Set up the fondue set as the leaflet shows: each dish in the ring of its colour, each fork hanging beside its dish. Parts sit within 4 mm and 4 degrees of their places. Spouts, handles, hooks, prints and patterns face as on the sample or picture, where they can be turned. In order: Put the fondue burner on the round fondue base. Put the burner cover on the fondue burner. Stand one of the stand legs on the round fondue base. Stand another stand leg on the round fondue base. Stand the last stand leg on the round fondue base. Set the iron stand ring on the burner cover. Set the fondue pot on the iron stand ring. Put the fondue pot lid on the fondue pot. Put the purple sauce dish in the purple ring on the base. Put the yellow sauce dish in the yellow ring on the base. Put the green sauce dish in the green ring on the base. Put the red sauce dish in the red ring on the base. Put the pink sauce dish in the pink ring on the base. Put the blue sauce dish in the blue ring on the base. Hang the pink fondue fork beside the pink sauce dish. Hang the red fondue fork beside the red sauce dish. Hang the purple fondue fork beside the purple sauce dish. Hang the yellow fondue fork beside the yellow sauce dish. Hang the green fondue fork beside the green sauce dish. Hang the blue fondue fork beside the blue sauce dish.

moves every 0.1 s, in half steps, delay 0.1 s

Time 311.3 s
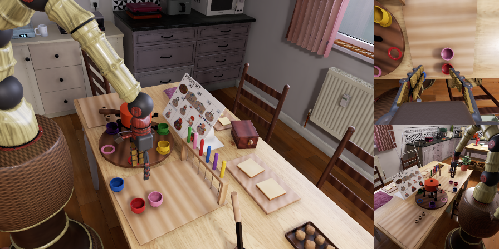C535 R475688438500600501551501414074e406541452

R492564445498492500500
R495570474
R497564494
R498550500
R498530500498500498500
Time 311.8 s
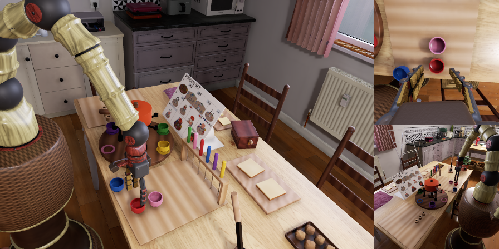C535 R473705426499600501557501418074e415551444

R498514500
hold
hold
hold
hold
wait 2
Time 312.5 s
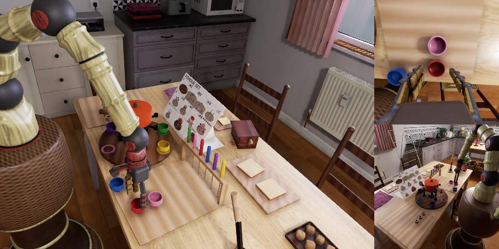C535 R473710426500600500557500418074e418554443

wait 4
R498502500
R498508500
R498522500
R498532500
R496534501
R498526498500498500460
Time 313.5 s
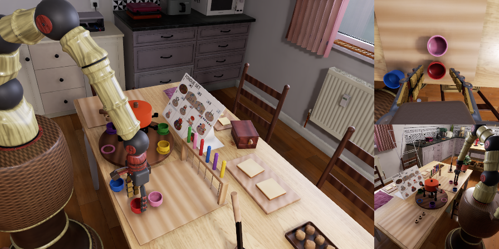C535 R473715426500600500557500418074e421557442

R498514498500498498460
R496504501500500498460
R496500501
hold
R498498500500500500460
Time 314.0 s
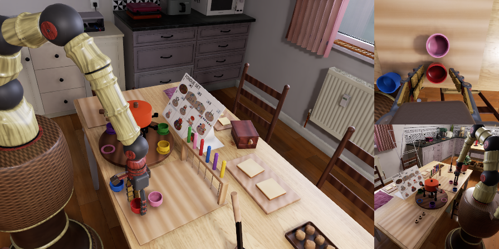C535 R473719426500600500557500418068e423560442

R498496500500500500460
R498496500500500500490
R498496498500500500490
R498496498500500500490
hold
